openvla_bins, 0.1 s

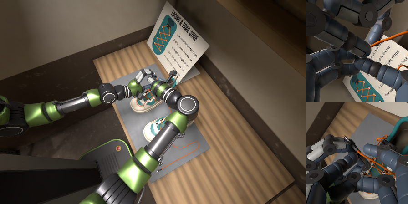R 13 -99 655, -20 -43 88, 86 36 37, 0, tips 0 -7 144, 12 17 146, -12 -21 97. L 10 -131 667, 81 -58 -5, 41 50 76, 0, tips 0 5 129, 12 -7 131, -12 -3 129. Base. Camera 800, 0 -41 -91

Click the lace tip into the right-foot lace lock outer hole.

129 128 128 128 128 128 0 128 128 128 128 128 128 128 128 128 128 128 128 128 128 128 0 128 128 128 128 128 128 128 128 128 128 128 128
